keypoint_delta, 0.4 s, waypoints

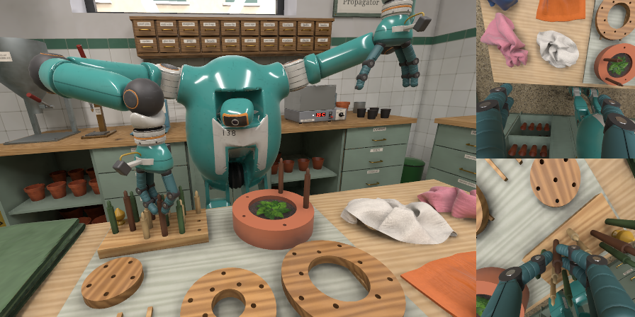R -183 246 448, -2 100 2, -89 -3 45, 5, tips 0 -13 146, 12 9 147, -12 11 148. L 380 3 611, 0 100 0, -98 0 -19, 126, tips 0 75 145, 12 -74 147, -12 -74 147. Base. Camera 1160, -1 30 95, 100 4 0

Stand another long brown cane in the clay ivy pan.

R500500500495499502505500497t500506498i500499499m500495498 L500500500 B500500500
